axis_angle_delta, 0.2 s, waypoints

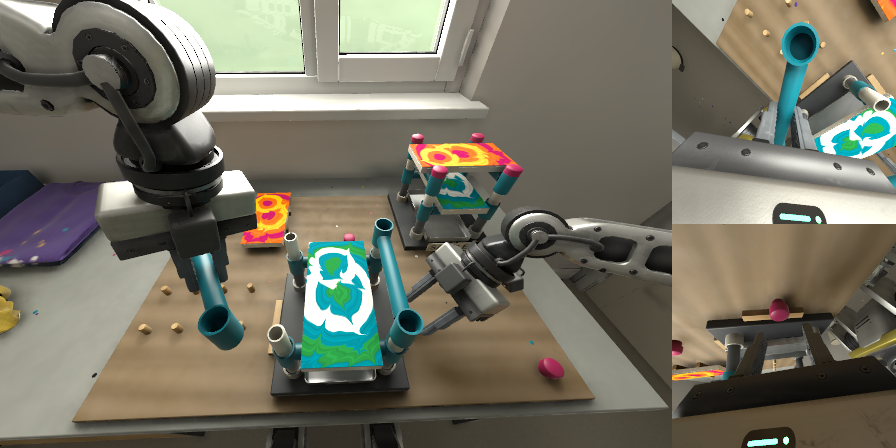R 285 -156 76, -15 55 -82, -97 -26 0, 50. L 275 147 231, -11 18 -98, 51 -84 -21, 20. Base. Head -2 45. Camera 121 -3 464, 71 -3 -71, -4 -100 0

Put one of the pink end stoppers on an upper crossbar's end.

right position: 0.1 0.0 0.1
left position: 1.8 -6.1 4.0; rotation: -0.01 0.00 -1.00 29.6; gripper: 0.2
